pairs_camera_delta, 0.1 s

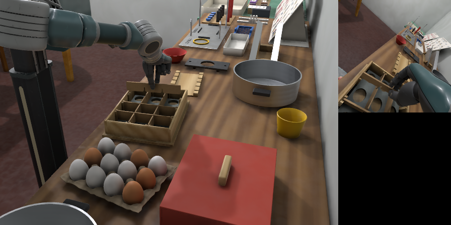R -49 -90 1087, 2 83 56, 23 -54 81, 0, tips 15 38 124, 24 51 125, 7 53 125, -10 43 56, -22 42 51. Base. Camera 566, 0 -86 -50

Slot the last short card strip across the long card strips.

position x=+1 y=+1 z=+1 rotation rx=-0.8 ry=+0.4 rz=+0.7 grip=+1 thumb thumb_x=+1 thumb_y=+9 thumb_z=-3 index index_x=-2 index_y=-5 index_z=-2 middle middle_x=+0 middle_y=-4 middle_z=-2 ring ring_x=+0 ring_y=+0 ring_z=+0 little little_x=+1 little_y=-1 little_z=+0 | base forward=+0 left=+0 turn_left=+0.0
